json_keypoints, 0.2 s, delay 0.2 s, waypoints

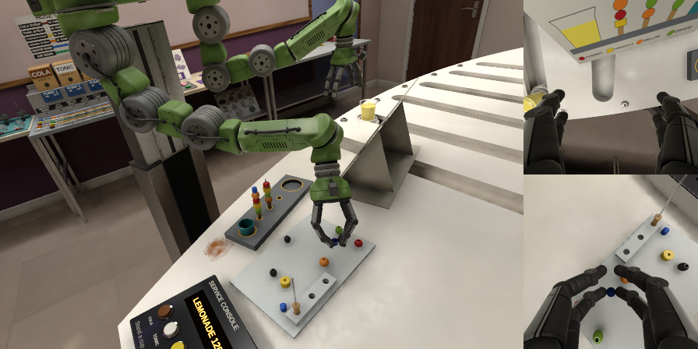R 666 -128 76, 32 -44 -84, -82 -57 -1, 9, tips 19 -12 147, 18 13 146, -18 14 147, -18 -14 147. L 448 442 241, 0 0 -100, -28 -96 0, 126, tips 18 74 147, 18 -74 147, -18 -74 147, -18 74 147. Base. Camera 881 -604 595, -55 65 -52, 80 58 -14
{"right": {"points": [628.3, -75.0, 177.1, 678.3, -119.8, 76.5, 654.3, -136.4, 76.2], "thumb": [18.6, -12.5, 146.7], "index": [18.4, 12.7, 146.4], "middle": [-18.4, 14.0, 147.0], "ring": [-18.4, -14.2, 147.1]}, "left": {"points": [447.7, 442.2, 361.3, 427.3, 372.1, 241.3, 468.1, 512.4, 241.3], "thumb": [18.4, 74.0, 146.6], "index": [18.4, -74.1, 146.5], "middle": [-18.4, -74.1, 146.5], "ring": [-18.4, 74.1, 146.5]}, "base": [0.0, 0.0, 0.000]}

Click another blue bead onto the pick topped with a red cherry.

{"right": {"points": [558.3, -59.5, 204.8, 603.7, -107.9, 103.8, 579.2, -122.5, 103.8], "index": [18.4, 13.0, 146.5], "middle": [-18.4, 10.4, 146.0], "ring": [-18.4, -11.6, 146.3]}, "left": {"points": [446.8, 442.0, 361.5, 427.6, 371.8, 241.4, 466.9, 512.5, 241.7]}, "base": [0.1, 0.2, 0.000]}
